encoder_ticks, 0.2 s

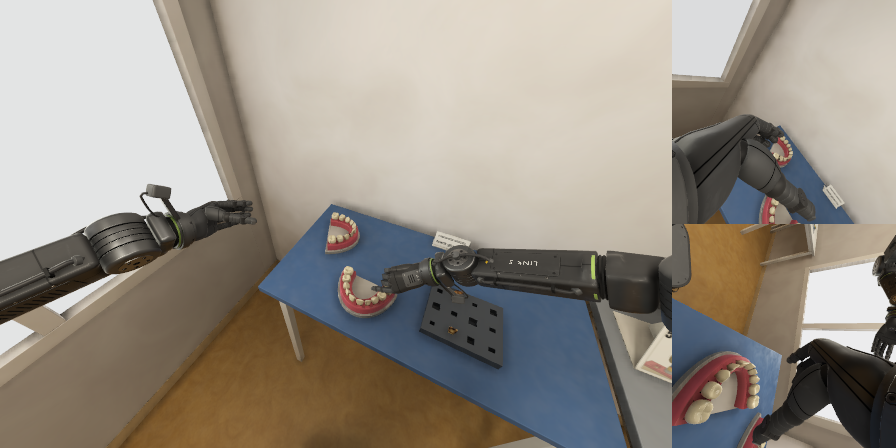R joints 89 48 -124 98 -28 19 43, 517 -119 191, 58 26 -77, -45 89 -3, 61, tips 12 -11 103, 12 89 104, 6 36 62, -8 34 55, -18 33 50. L joints 43 83 -47 131 49 -28 132, 505 208 430, 37 -89 -26, -85 -44 29, 81, tips 13 10 103, 18 -89 104, 3 -89 105, -11 -90 102, -24 -88 86. Torso joints 913. Base. Camera 137 6 740, 74 4 -67, 6 -100 0
3066,2590,636,3164,1727,2263,2534,61,12,-11,103,12,89,104,6,36,62,-8,34,55,-18,33,50,2539,2988,1514,3535,2606,1725,3555,81,13,10,103,18,-89,104,3,-89,105,-11,-90,102,-24,-88,86,913,0,0,2048

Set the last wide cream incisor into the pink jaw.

3098,2712,585,3247,1717,2177,2560,61,13,-11,103,12,89,104,5,36,61,-8,34,55,-18,33,50,2539,2987,1514,3534,2606,1724,3555,81,13,10,103,18,-89,104,3,-89,105,-11,-90,102,-24,-88,86,913,0,0,2048
